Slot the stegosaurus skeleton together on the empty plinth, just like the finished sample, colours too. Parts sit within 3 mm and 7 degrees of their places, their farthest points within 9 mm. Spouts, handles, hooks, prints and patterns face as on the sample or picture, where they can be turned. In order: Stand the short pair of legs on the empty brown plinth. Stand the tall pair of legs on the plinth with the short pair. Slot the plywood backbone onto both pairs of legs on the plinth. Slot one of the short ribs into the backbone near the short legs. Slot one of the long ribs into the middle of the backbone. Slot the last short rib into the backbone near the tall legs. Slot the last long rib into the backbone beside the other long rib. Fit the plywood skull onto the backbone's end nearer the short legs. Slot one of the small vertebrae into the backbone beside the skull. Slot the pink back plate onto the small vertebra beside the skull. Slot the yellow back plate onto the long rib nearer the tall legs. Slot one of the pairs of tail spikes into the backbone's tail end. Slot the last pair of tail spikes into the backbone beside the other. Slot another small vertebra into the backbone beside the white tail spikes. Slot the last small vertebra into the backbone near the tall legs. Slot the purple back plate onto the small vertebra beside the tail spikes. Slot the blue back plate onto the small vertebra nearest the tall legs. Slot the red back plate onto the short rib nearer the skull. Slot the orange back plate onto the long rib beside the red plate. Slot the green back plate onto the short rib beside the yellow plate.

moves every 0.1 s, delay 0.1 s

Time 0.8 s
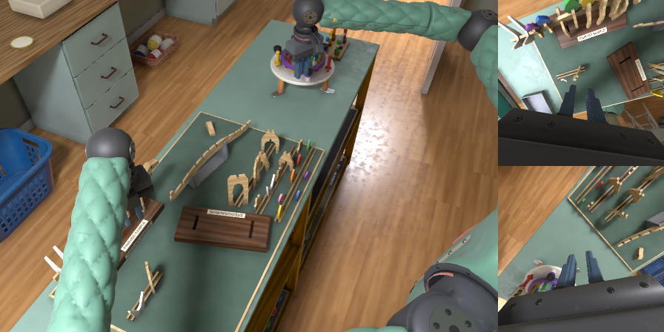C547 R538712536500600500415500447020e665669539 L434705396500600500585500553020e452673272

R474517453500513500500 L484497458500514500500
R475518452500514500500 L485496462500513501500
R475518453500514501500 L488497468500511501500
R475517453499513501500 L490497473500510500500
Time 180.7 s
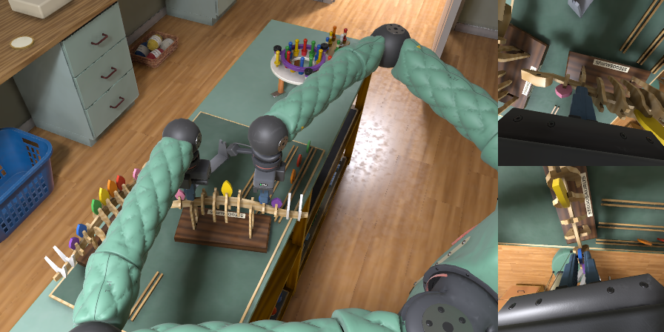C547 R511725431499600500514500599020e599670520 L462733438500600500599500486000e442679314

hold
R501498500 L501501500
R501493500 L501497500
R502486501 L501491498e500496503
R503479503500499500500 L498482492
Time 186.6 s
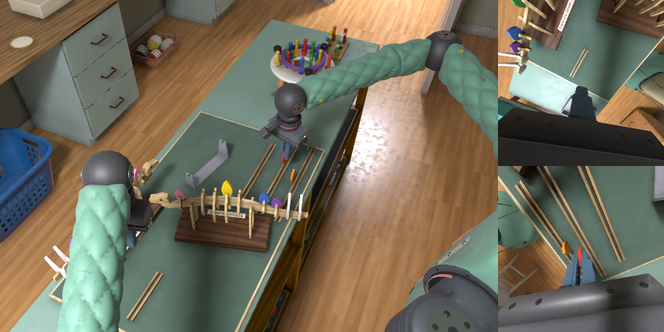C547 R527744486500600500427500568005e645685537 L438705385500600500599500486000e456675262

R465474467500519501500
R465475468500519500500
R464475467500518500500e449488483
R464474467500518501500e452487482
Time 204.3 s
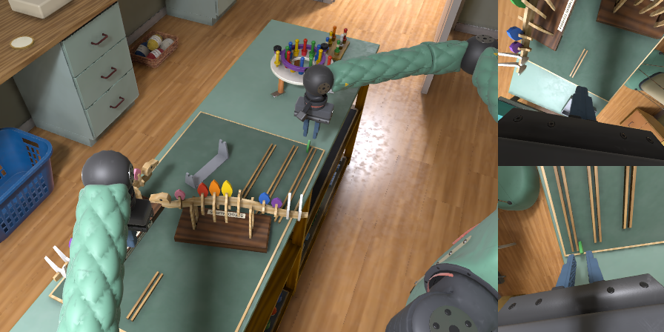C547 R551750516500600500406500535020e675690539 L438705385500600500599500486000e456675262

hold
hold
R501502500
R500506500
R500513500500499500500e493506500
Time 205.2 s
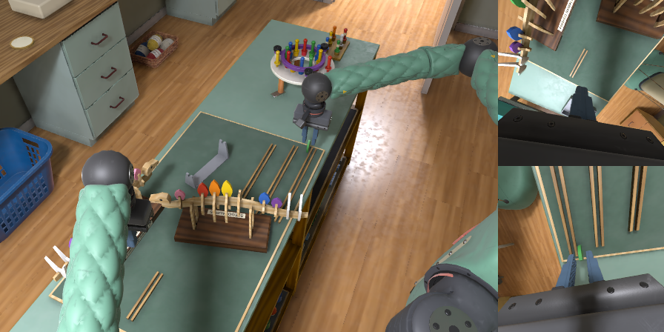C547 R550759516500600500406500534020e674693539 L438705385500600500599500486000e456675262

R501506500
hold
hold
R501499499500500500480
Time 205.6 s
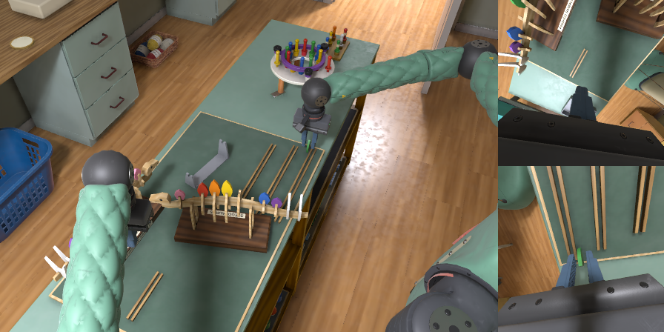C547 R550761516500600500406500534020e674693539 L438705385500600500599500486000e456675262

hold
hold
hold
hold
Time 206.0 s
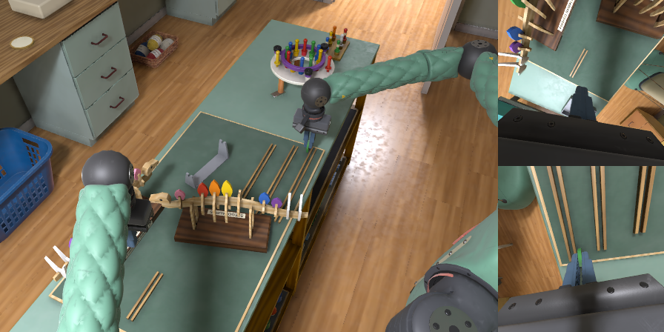C547 R550761515500600500406500534006e674693539 L438705385500600500599500486000e456675262

hold
R501498500
R501493500
R501487499
R499480495500502500500
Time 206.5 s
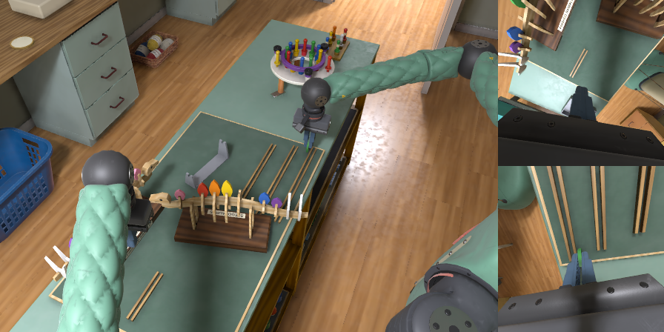C547 R550761516500600500406500534005e674693539 L438705385500600500599500486000e456675262

R495476490500504500500
R488476482500508500500
R482478473500513500500
R477478465500517500500
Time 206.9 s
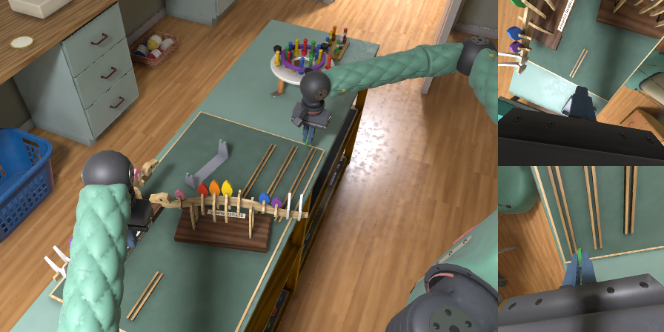C547 R546751510500600500409500542005e668690539 L438705384500600500599500486000e456675262

R475477461500519500500e458492499
R473476459500520500500
R473475458500520500500
R473475458500520500500
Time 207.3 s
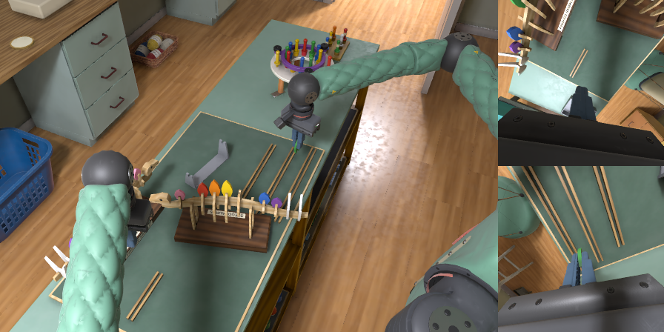C547 R537743496500600500422500563005e655687539 L438705385500600500599500486000e456675262

R473476458500520500500
R473476458500520501500
R473476459499519501500e454489489 Le497500506
R473475457499520500500
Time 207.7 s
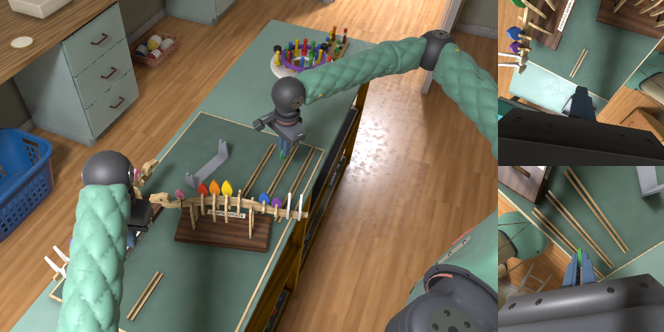C547 R525734479501600500443500582005e637683536 L438705385500600500599500486000e456675262

R473475458500520500500
R474477458500520500500
R473475459500520501500
R474475460500520501500
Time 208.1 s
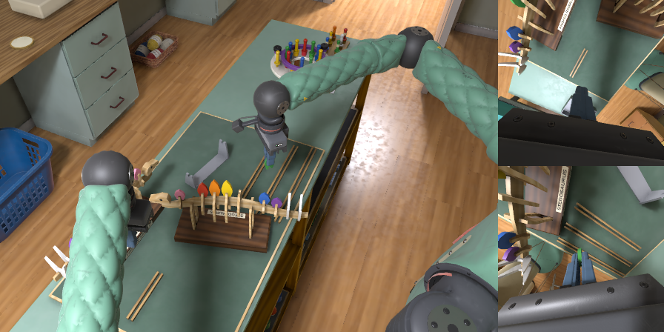C547 R513724461501600500469500595005e618677530 L438705384500600500599500486000e456675262

R475477461500519500500
R477478463500517500500e460486478
R480481468500515501500e466487479 Le498499504
R483484472499514501500
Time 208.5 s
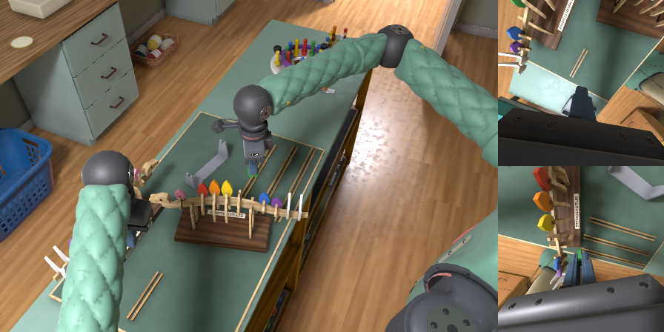C547 R501714443501600500498500600005e599669520 L438705385500600500599500486000e456675262

R486488477499512500500
R490498484500508500500
R494506489500505500500
R498509494
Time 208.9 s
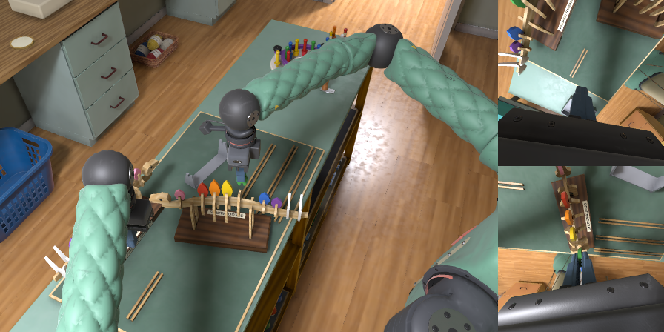C547 R496711435501600499512500599005e592667516 L438705385500600500599500486000e456674262

R500508498500501501500
R501504500
R502501500
hold
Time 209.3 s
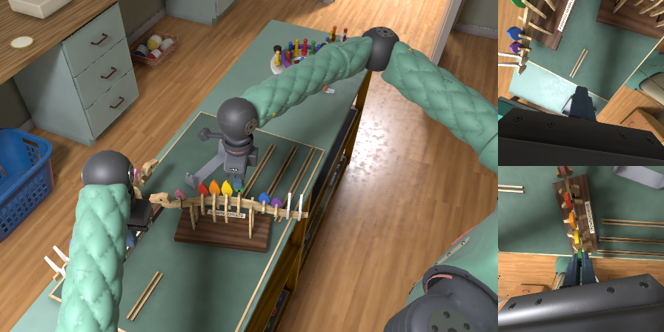C547 R495714433500600499515501599005e591669515 L438705385500600500599500486000e456674262

hold
R501500500
R501502501
R501504501
R501505500
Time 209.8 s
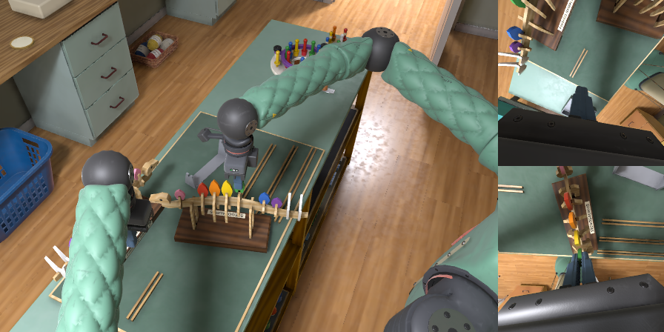C547 R494715434500600500515500599005e591669515 L438705384500600500599500486000e456674262

R502506500
R502506500
R502505500
R502506499501499500500
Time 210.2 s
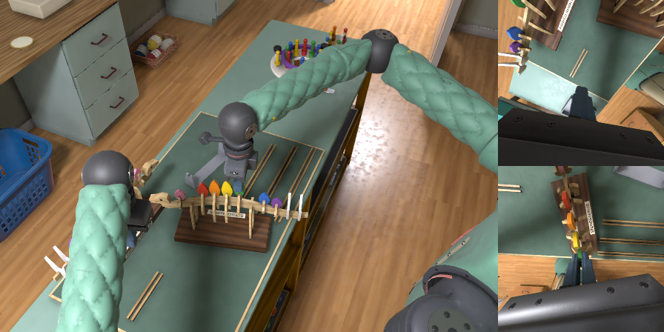C547 R495718434500600499515501599005e591671515 L438705385500600500599500486000e456674262

R502507499
R502507499
R502506500
R502504500
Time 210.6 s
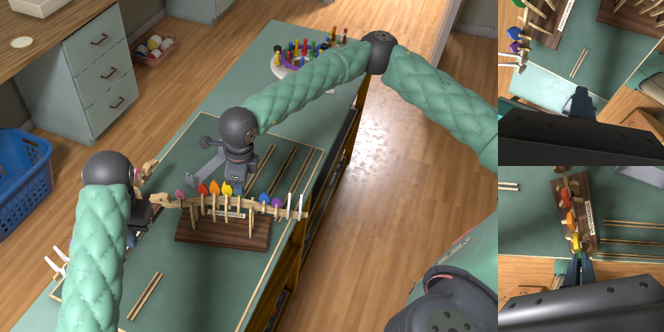C547 R495721433500600500514500599005e591672515 L438705385500600500599500486000e456674262

R502504500
hold
hold
R501502500
R501501500500500500515
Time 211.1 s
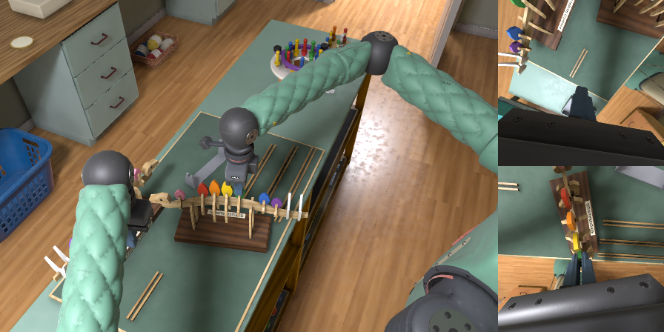C547 R495721433500600500514500599005e591672515 L438705385500600500599500486000e456674262

R501500500
hold
hold
R502498500500500500540 L502497500500500500540
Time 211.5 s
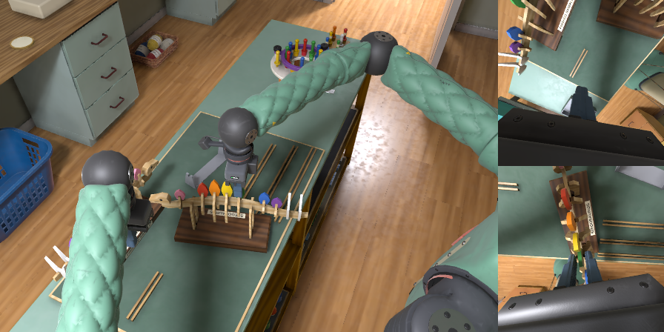C547 R494721433500600500514500599020e591672515 L438705385500600500599500486000e456674262

R502493500500500500540 L502497500500500500540
R503488500500500500539 L502498500500500500540
R506479501 L502499499500500500540
R511471502 L502499499500500500540
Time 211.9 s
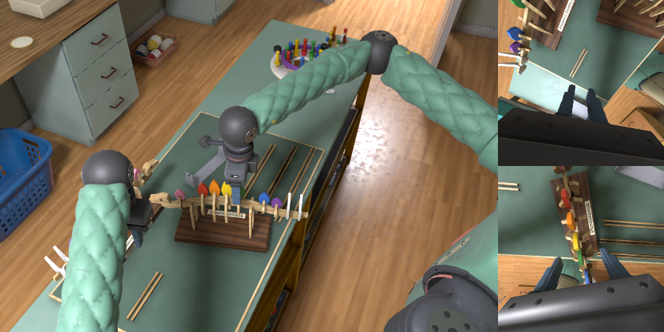C547 R495719433500600500514500599081e591671515 L438705385500600500599500486034e456674262

R520465504 L501498500500500500528
R527466506
R530470508
R529475508 L502498500
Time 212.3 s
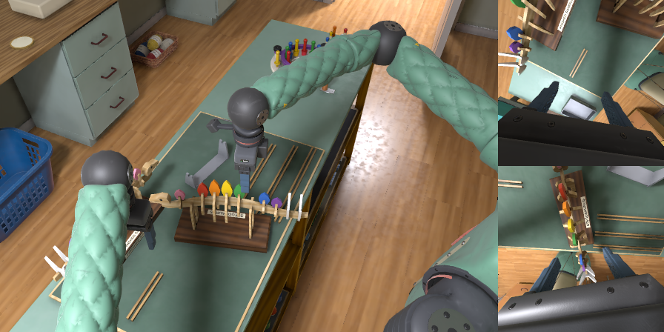C547 R503705436500600500514500599080e599663519 L438705385500600500599500486081e456674262

R525481506
R519485504
R514490503
R509493502
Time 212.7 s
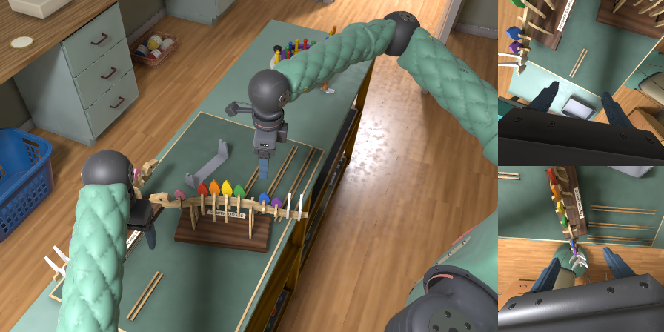C547 R511699438500600500514500599080e604661522 L438705385500600500599500486081e456674262

R505496501
hold
hold
hold
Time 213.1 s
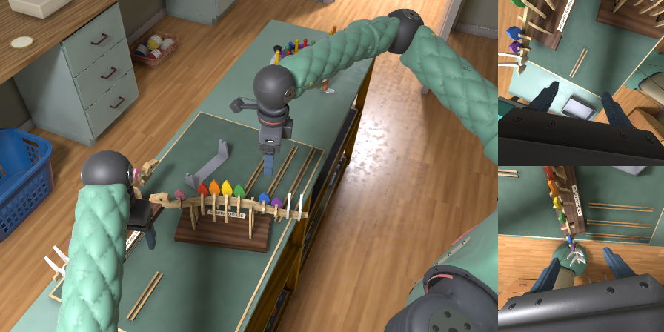C547 R514697439500600500514500599080e606660522 L438705385500600500599500486081e456674262

hold
hold
L502498500
hold
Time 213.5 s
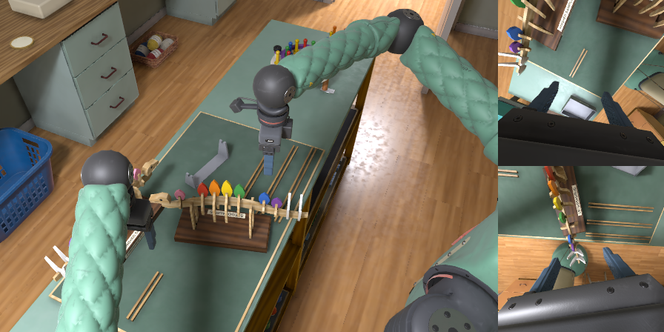C547 R514697439500600500514500599080e606660522 L438705385500600500599500486081e456674262

hold
L502498500
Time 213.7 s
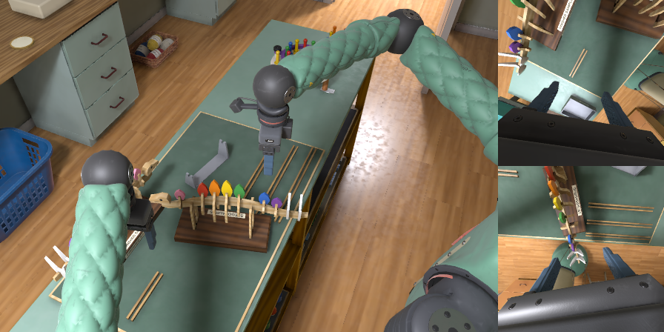C547 R514697439500600500514500599080e606660522 L438705385500600500599500486081e456674262

done
